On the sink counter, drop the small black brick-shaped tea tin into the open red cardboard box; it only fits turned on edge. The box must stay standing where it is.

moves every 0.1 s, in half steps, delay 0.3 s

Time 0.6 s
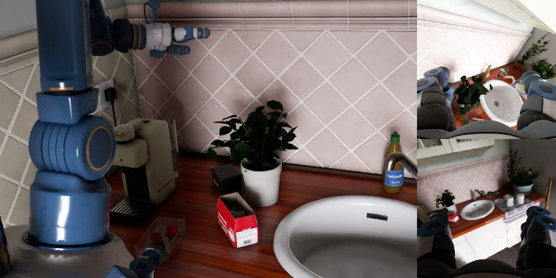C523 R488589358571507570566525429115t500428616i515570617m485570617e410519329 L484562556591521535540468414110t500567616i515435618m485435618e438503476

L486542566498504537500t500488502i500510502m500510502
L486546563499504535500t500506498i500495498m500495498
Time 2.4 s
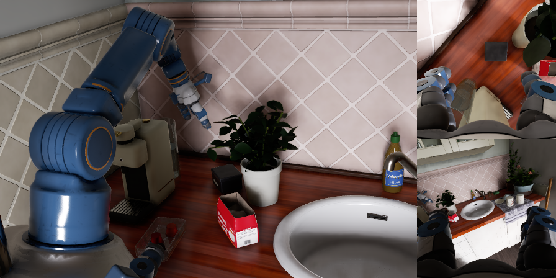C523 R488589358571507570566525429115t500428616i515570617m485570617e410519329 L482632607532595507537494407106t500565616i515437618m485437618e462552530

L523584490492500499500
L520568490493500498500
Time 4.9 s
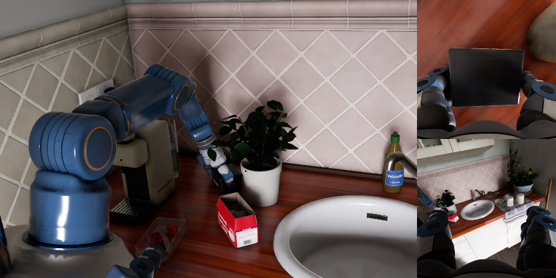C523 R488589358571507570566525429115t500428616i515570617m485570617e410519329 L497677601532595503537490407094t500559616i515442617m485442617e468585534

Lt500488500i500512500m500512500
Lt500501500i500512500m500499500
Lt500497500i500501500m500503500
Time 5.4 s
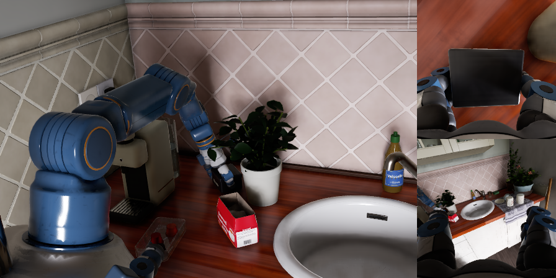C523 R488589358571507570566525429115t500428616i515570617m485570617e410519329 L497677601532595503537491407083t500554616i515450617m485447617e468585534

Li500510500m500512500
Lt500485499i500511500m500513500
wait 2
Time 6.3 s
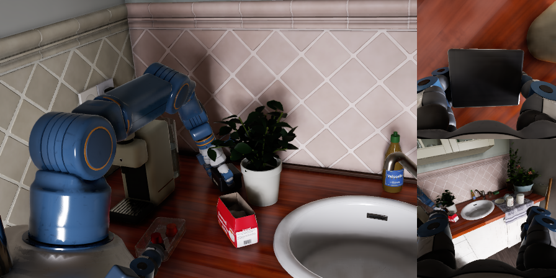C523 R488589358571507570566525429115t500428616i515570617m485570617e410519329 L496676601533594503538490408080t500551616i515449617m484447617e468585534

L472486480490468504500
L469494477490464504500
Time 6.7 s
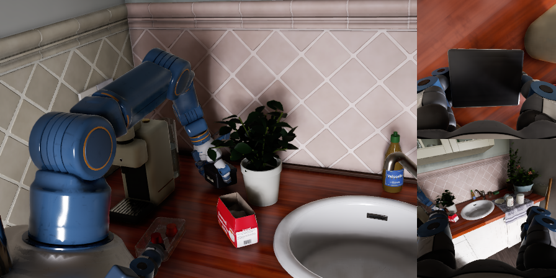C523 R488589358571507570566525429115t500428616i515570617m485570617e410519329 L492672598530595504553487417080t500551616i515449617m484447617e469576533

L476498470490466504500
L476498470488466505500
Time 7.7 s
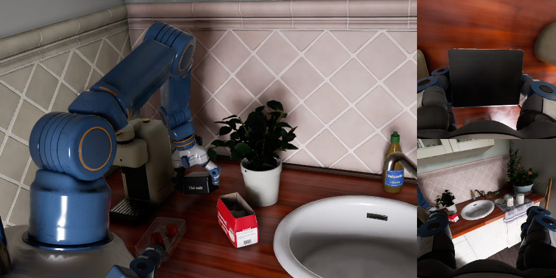C523 R488589358571507570566525429115t500428616i515570617m485570617e410519329 L479669581521598501594480473080t500551616i515449617m484447617e473561528

L490492464486468502500
L491492465484468500500
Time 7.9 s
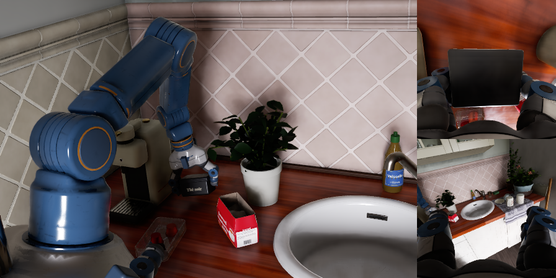C523 R488589358571507570566525429115t500428616i515570617m485570617e410519329 L477668577520598499597480487080t500551616i515449617m484447617e474559526

L491492465484466500500i500512499m501514500
L494490466486466499500
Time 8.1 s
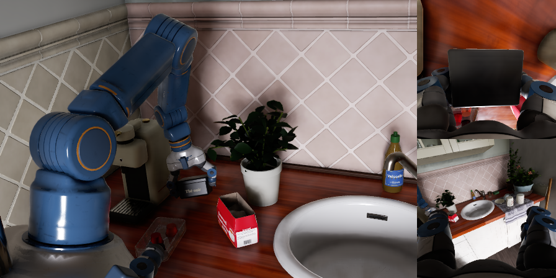C523 R488589358571507570566525429115t500428616i515570617m485570617e410519329 L476667573520598496598480501080t500551616i515449617m484447617e474557525

L497490466485468498500
L497490466485468498500
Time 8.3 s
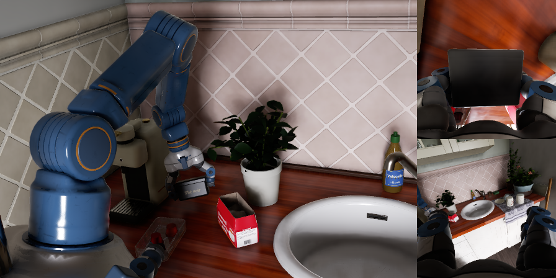C523 R488589358571507570566525429115t500428616i515570617m485570617e410519329 L475666569520598493597481515080t500551616i515449617m484447617e475555524

L497490466485468498500
L499488466485468495500
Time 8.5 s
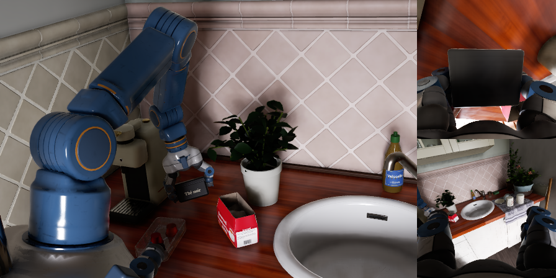C523 R488589358571507570566525429115t500428616i515570617m485570617e410519329 L474665565522597491594481529080t500551616i515449617m485447617e475553523

L501488467483468493500
L502488469483468493500
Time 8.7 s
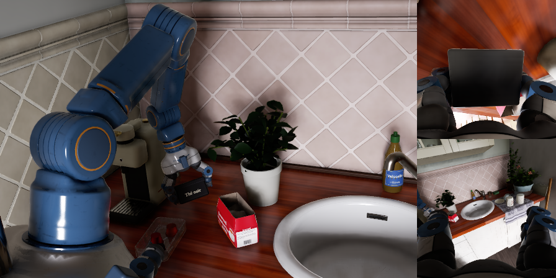C523 R488589358571507570566525429115t500428616i515570617m485570617e410519329 L474664561525596488589483542080t500551616i515449617m485447617e475551523

L503488470485468492500
L506488471485468492500
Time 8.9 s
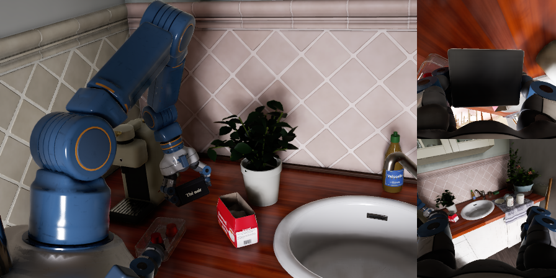C523 R488589358571507570566525429115t500428616i515570617m485570617e410519329 L474662557528595485583483554080t500551616i515449617m485447617e474549522

L507486472485468492500
L510486472485468489500
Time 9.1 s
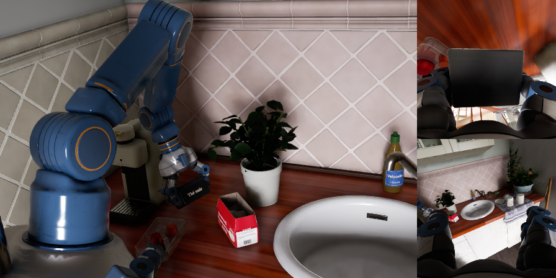C523 R488589358571507570566525429115t500428616i515570617m485570617e410519329 L475661554533593483575485565080t500551616i515449617m485447617e473548522

L510486472487468488500
L510488475487468488500
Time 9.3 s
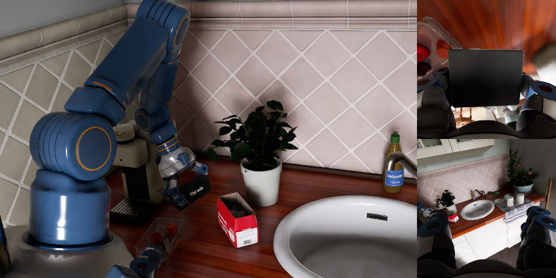C523 R488589358571507570566525429115t500428616i515570617m485570617e410519329 L475659551538591483566487574080t500551616i515449617m485447617e472546521

L514488477488468486500
L517488477488470484500
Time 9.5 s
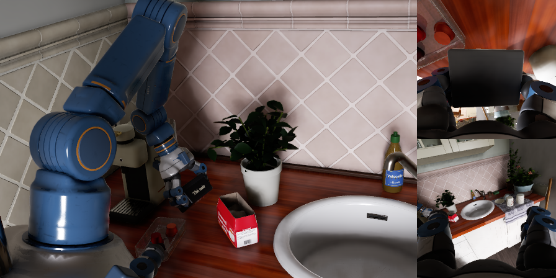C523 R488589358571507570566525429115t500428616i515570617m485570617e410519329 L477657548544588483555488583080t500551616i515449617m485447617e471544521

L517488480488470484500
L518488481490468485500
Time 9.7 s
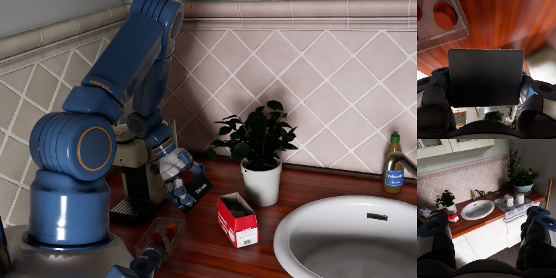C523 R488589358571507570566525429115t500428616i515570617m485570617e410519329 L478656545550585485544490590080t500551616i515449617m485447617e469543521

L522488483491468484500
L522488486493470483500
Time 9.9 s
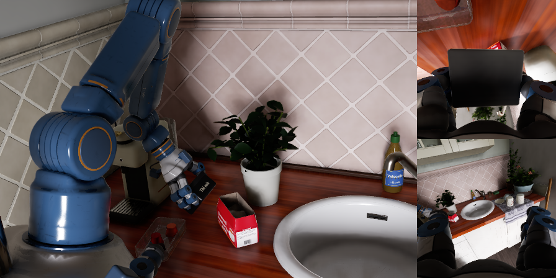C523 R488589358571507570566525429115t500428616i515570617m485570617e410519329 L480654542557581487532492594080t500551616i515449617m485447617e468542521

L523490487493470483500
L528490489494470481500
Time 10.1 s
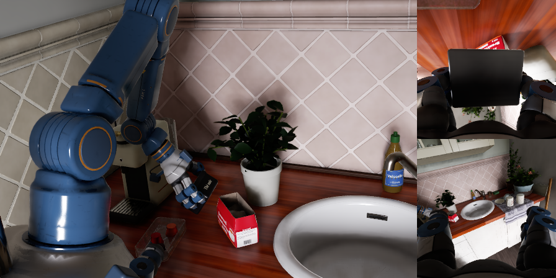C523 R488589358571507570566525429115t500428616i515570617m485570617e410519329 L482653540563577492519494598080t500551616i515449617m485447617e467541521

L530490492496470480500
L533492495496468480500
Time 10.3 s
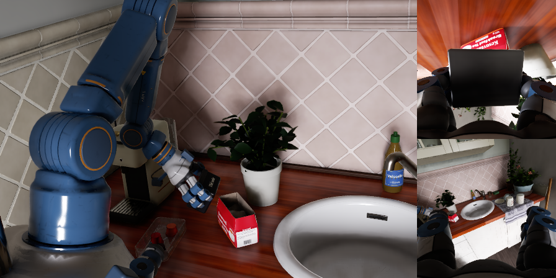C523 R488589358571507570566525429115t500428616i515570617m485570617e410519329 L485651539569572498507496600080t500551616i515449617m485447617e466540521

L536494498498468480500
L538498501498470480500
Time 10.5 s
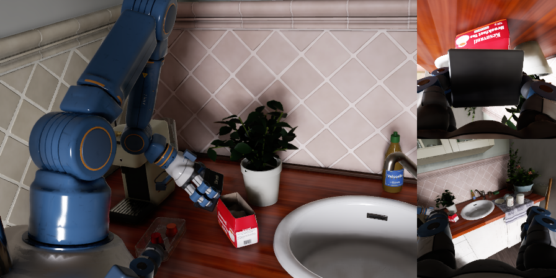C523 R488589358571507570566525429115t500428616i515570617m485570617e410519329 L488650538574567505495498600080t500551616i515449617m485447617e466540521

L538500504500472482500
L536504508501474483500
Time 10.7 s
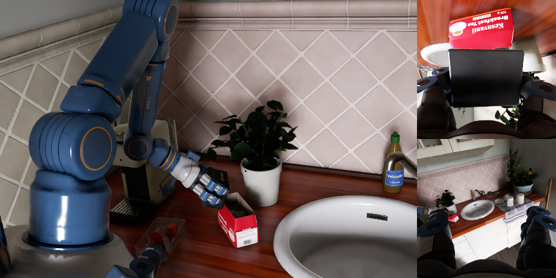C523 R488589358571507570566525429115t500428616i515570617m485570617e410519329 L492649537578561514482501598080t500551616i515449617m485447617e467541521

L534506508502478485500
L522508507502486490500
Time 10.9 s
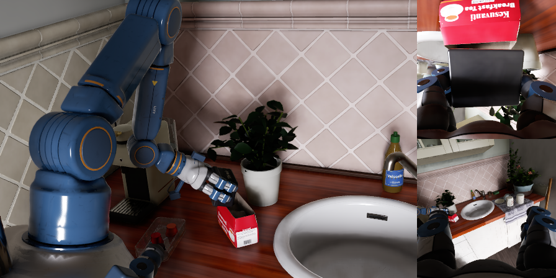C523 R488589358571507570566525429115t500428616i515570617m485570617e410519329 L496649537580555522471503596080t500551616i515449617m485447617e468543522

L512508505502492496500
hold
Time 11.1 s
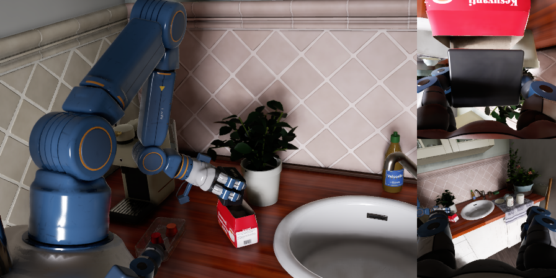C523 R488589358571507570566525429115t500428616i515570617m485570617e410519329 L500649538581550531462504593080t500551616i515450617m485447617e470545522

hold
L500502500
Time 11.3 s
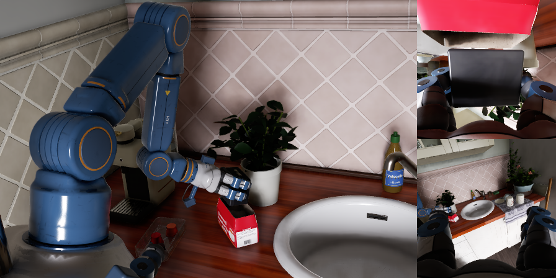C523 R488589358571507570566525429115t500428616i515570617m485570617e410519329 L502650539581548535458505591080t500551616i515450617m485447617e472548523

hold
hold
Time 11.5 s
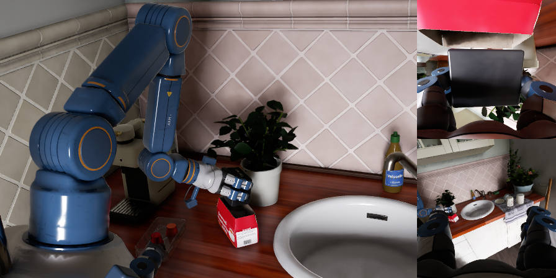C523 R488589358571507570566525429115t500428616i515570617m485570617e410519329 L503650539581547536458505590080t500551616i515450617m485447617e472549523

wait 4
L500506500
L500510500
L500510500500500497500
L499510498
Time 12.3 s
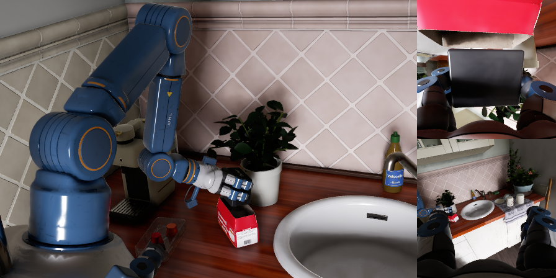C523 R488589358571507570566525429115t500428616i515570617m485570617e410519329 L503650539581547535458504590080t500551616i515450617m485447617e472549523

L499512498
L500514500
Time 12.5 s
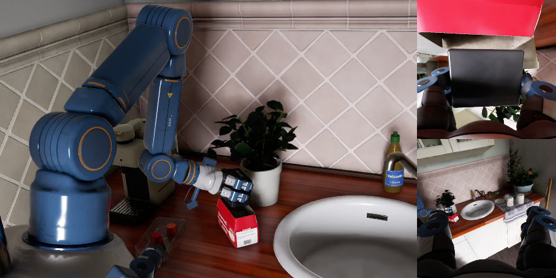C523 R488589358571507570566525429115t500428616i515570617m485570617e410519329 L503651539581547535458504590080t500551616i515450617m485447617e473550523

L501512502502500499500
L501510502502500496500
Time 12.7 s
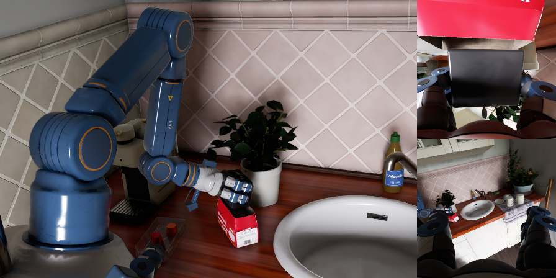C523 R488589358571507570566525429115t500428616i515570617m485570617e410519329 L503652539581546535458505590080t500551616i515450617m485447617e473551524

L500512500502500493500
L499512498502500493500
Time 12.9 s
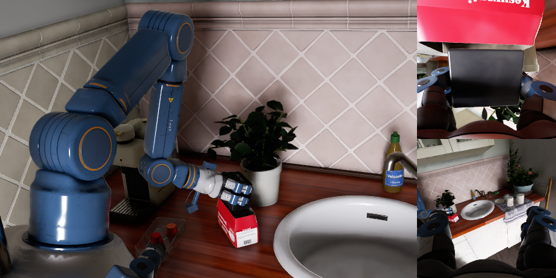C523 R488589358571507570566525429115t500428616i515570617m485570617e410519329 L503654539581546535458505590080t500551616i515450617m485447617e473553524

L497512500503500492500
L496512498503500492500
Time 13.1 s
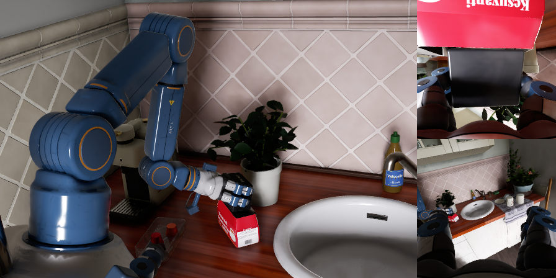C523 R488589358571507570566525429115t500428616i515570617m485570617e410519329 L503655539582545536458505591080t500551616i515450617m485447617e473555525

L496512498503500492500
L497512500502500493500
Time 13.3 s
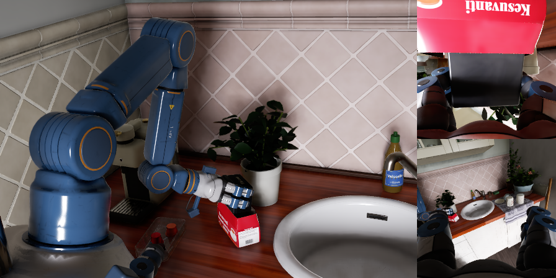C523 R488589358571507570566525429115t500428616i515570617m485570617e410519329 L503656539583542536458505591080t500551616i515450617m485447617e473558526

L496512498502500493500
L496512498502500493500
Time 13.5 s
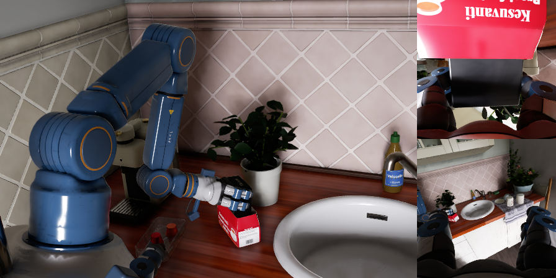C523 R488589358571507570566525429115t500428616i515570617m485570617e410519329 L503657539584539537458505591080t500551616i515450617m485447617e473561528

L496512498502500493500
L497512500502500493500
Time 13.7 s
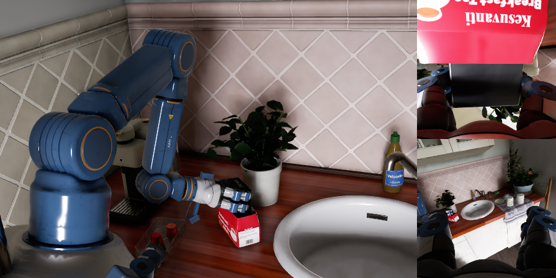C523 R488589358571507570566525429115t500428616i515570617m485570617e410519329 L503658539585537537458506591080t500551616i515450617m485447617e473564529

L497508500
L499504498502500499500
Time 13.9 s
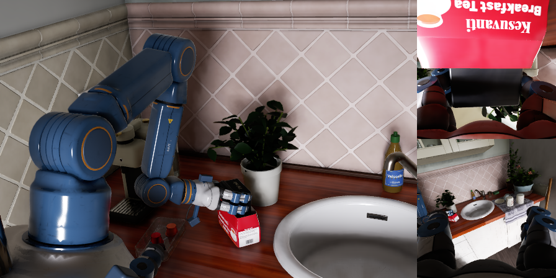C523 R488589358571507570566525429115t500428616i515570617m485570617e410519329 L502660539586534537458506591080t500551616i515450617m485447617e473567530

hold
hold
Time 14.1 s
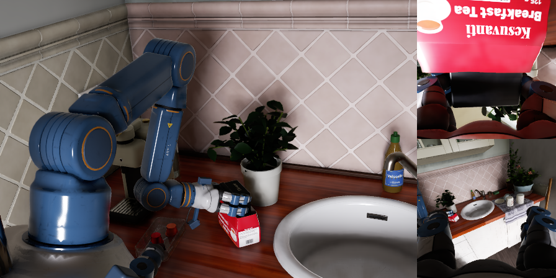C523 R488589358571507570566525429115t500428616i515570617m485570617e410519329 L502661539587531537459507591080t500551616i515450617m485447617e472570530

Lt500489500i500508500m500510500
Lt500496500i500503500m500503500
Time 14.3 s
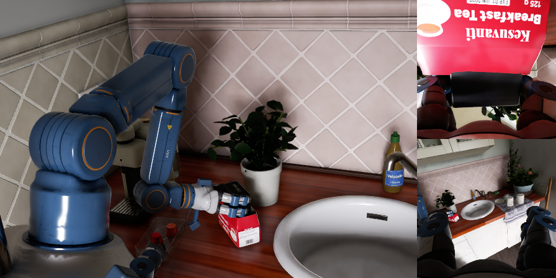C523 R488589358571507570566525429115t500428616i515570617m485570617e410519329 L502661539587531538459506591080t500551616i515450617m485447617e472570531

Lt500501500i500499500m500499500
Lt500501500i500499500m500499500
Lt500502500i500498500m500498500
Lt500502500i500498500m500498500
Lt500504500i500496500m500496500
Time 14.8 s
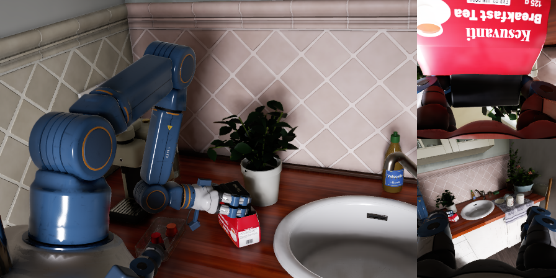C523 R488589358571507570566525429115t500428616i515570617m485570617e410519329 L502661539587531538459506591082t500552616i516448617m485446617e472571531

Lt500504500m500498500
Li500498500m500500501
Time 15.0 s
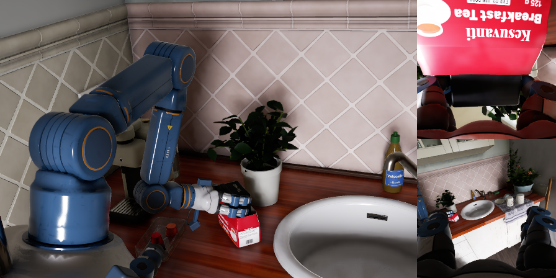C523 R488589358571507570566525429115t500428616i515570617m485570617e410519329 L502661539587531538459506591084t500553616i516447617m485445617e472571531

Lm500501500
hold
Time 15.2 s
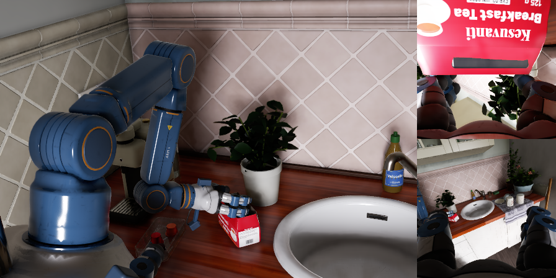C523 R488589358571507570566525429115t500428616i515570617m485570617e410519329 L502661539587530538459506591087t500554616i516446617m485444617e472570531

L498496501m500501500
L496488501t500503500i500497500m500498500
L491476502t500508500i500492500m500493500
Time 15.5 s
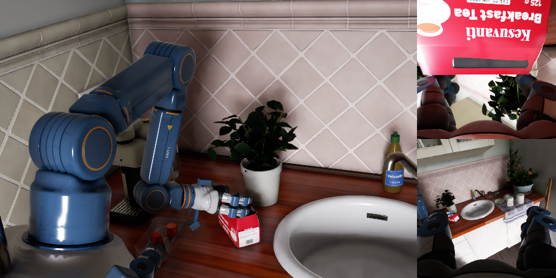C523 R488589358571507570566525429115t500428616i515570617m485570617e410519329 L502661539587531538459506591091t500557616i516444617m485443617e472570531

L484466503t500510500i500490500m500491500e495466494
L473456505e489456494
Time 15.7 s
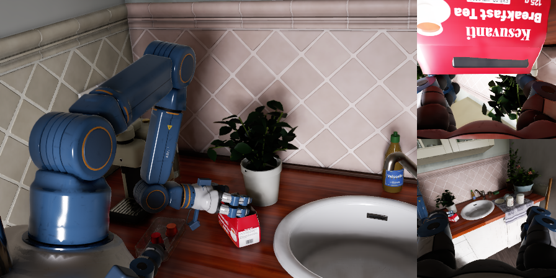C523 R488589358571507570566525429115t500428616i515570617m485570617e410519329 L502660539587530538459506591091t500557616i516444617m485444617e472570531

L463452506
L457458509
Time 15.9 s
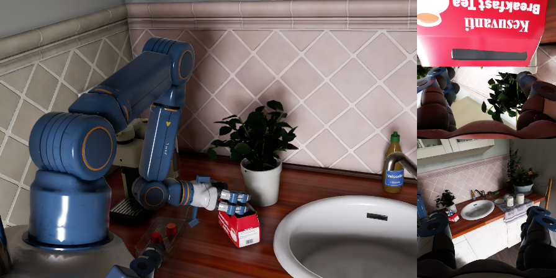C523 R488589358571507570566525429115t500428616i515570617m485570617e410519329 L501658539587531538459506591095t500559616i516442617m485442617e471567530

L455466510
L463476509
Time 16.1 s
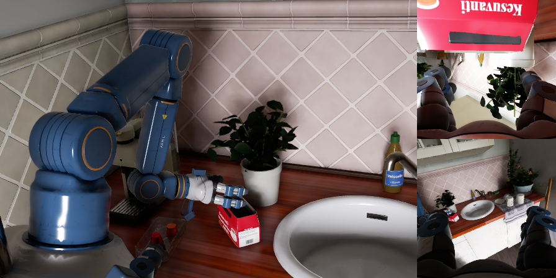C523 R488589358571507570566525429115t500428616i515570617m485570617e410519329 L498653539587531538459506591107t500566616i516436617m485436617e470562530

L474486504
L487494503
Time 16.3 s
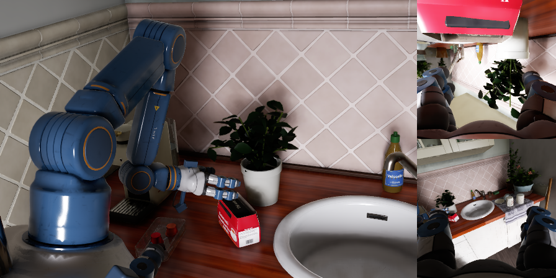C523 R488589358571507570566525429115t500428616i515570617m485570617e410519329 L493647540587531538459506591110t500567616i516434617m485435617e467558529

hold
hold
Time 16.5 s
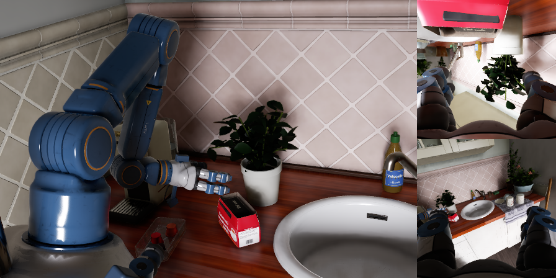C523 R487589358571507570566525429115t500428616i515570617m485570617e410519329 L489644541587531538459506591111t500567616i516434617m485435617e465555529

hold
hold
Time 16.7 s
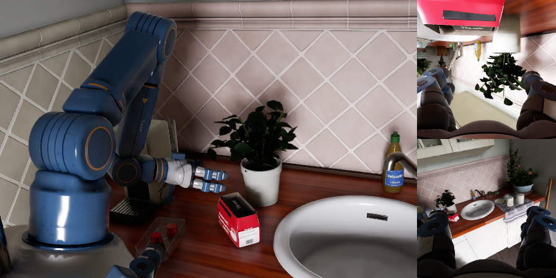C523 R488589358571507570566525429115t500428616i515570617m485570617e410519329 L487643541587531538459506591111t500567616i516434617m485435617e464554530

hold
hold
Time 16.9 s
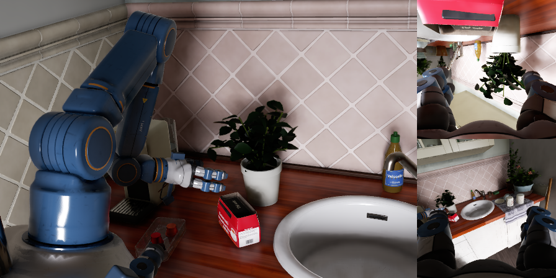C523 R488589358571507570566525429115t500428616i515570617m485570617e410519329 L487643542587531538459506591111t500567616i516434617m485435617e464554530

hold
hold
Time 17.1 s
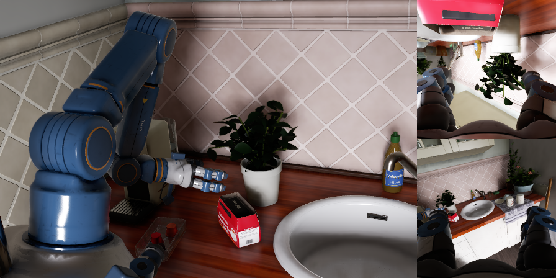C523 R488589358571507570566525429115t500428616i515570617m485570617e410519329 L487643542587531538459506591111t500567616i516434617m485435617e464554530

hold
hold
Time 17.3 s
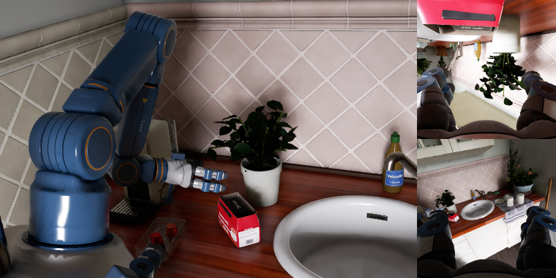C523 R488589358571507570566525429115t500428616i515570617m485570617e410519329 L487643542587530538459506591111t500567616i516434617m485435617e464554530

hold
hold
